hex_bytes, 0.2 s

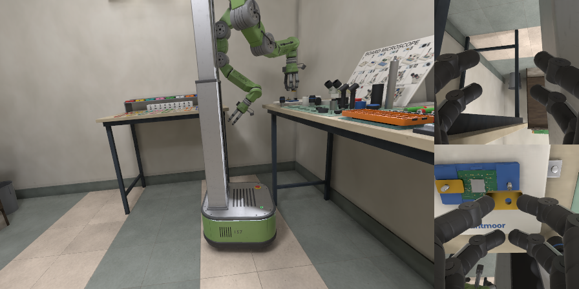R 467 24 1321, 1 100 0, 7 0 -100, 19, tips 18 -18 147, 18 17 147, -18 9 144, -18 -9 144. L 88 210 1411, -66 74 14, -20 0 -98, 49, tips 18 33 147, 18 -33 146, -18 -33 146, -18 33 146. Base. Camera 943, -2 26 97, 100 8 0

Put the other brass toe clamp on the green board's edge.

7FF8098E88127E77FFF798008008008008008008008008008008008008008008008008008009AE800800800800800800800800800800800800800800800
